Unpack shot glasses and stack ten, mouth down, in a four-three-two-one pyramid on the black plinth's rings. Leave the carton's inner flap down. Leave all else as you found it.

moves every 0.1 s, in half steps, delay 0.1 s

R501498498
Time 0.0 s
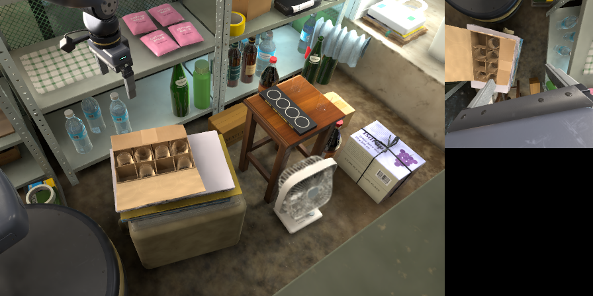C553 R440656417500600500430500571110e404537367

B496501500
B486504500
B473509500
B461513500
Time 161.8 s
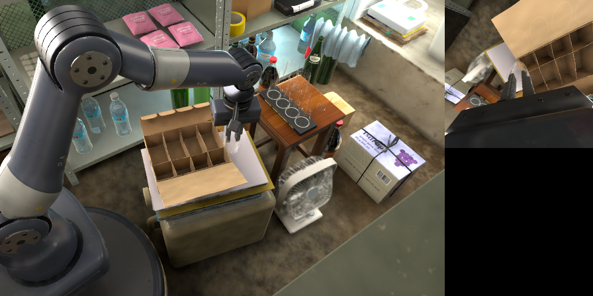C553 R521680390499600500402499481015e457581351

R590582484501490498500
R570588487501492498500
R540576492
R513552498501498498500
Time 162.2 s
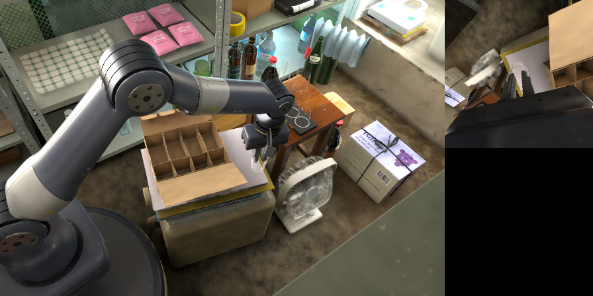C553 R536698387499600500403499475015e471595354

R502528501
hold
hold
hold
hold
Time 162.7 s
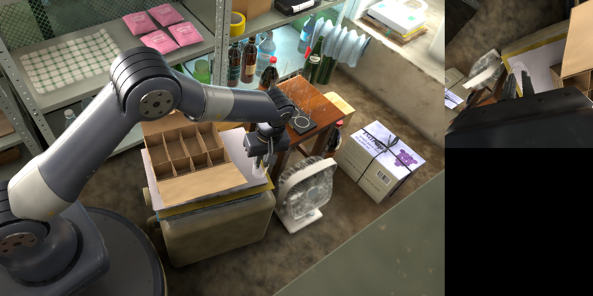C553 R536701387500600500403500475015e472596354

hold
R497502501
R497504501498498499500
R497504501
R500504500500500500500
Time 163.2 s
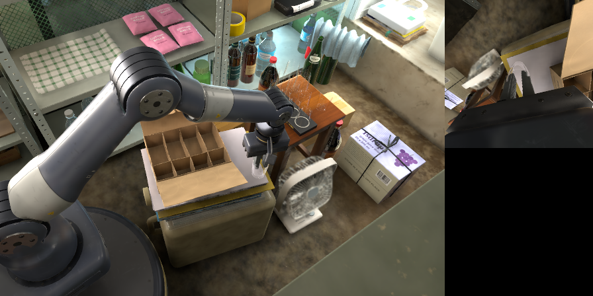C553 R536702388500600499403500474015e473597355

R500504500
R499504497
R498504499
R498506499
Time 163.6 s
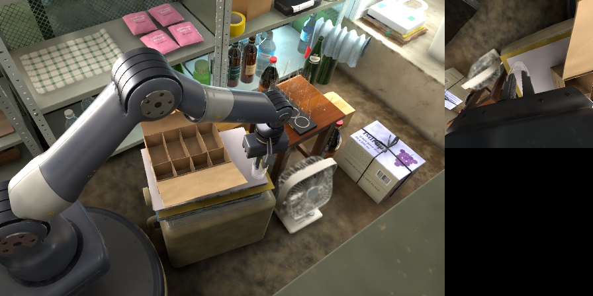C553 R536703388500600500403500474015e473597355

R498498499
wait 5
R500498500500500500493
hold
hold
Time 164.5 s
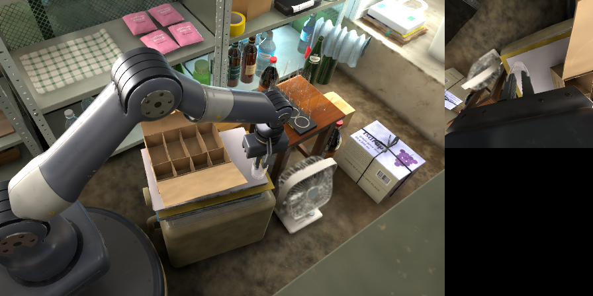C553 R536703388500600500403500474010e473597355

hold
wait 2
R499482497
R499466497501500503500
R501458492510500514500
